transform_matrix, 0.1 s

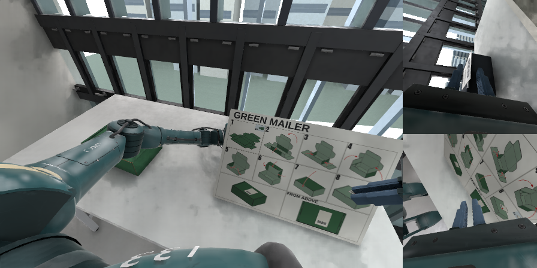R 388 -203 215, 17 46 -87, 95 -31 2, 12. L 657 32 77, 54 -84 -9, -5 8 -100, 30. Base. Head 23 41. Camera 107 32 524, 70 29 -65, 38 -92 0
right matrix: 0.259 0.951 0.170 0.388 0.831 -0.309 0.462 -0.203 0.492 0.022 -0.870 0.215; gripper: 0.012
left matrix: -0.843 -0.047 0.535 0.657 -0.537 0.082 -0.839 0.032 -0.004 -0.996 -0.094 0.077; gripper: 0.030
base: 0.000 0.000 0.000
head: 0.394 0.710

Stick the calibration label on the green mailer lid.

left matrix: -0.842 -0.047 0.538 0.661 -0.540 0.082 -0.838 0.027 -0.005 -0.995 -0.095 0.077
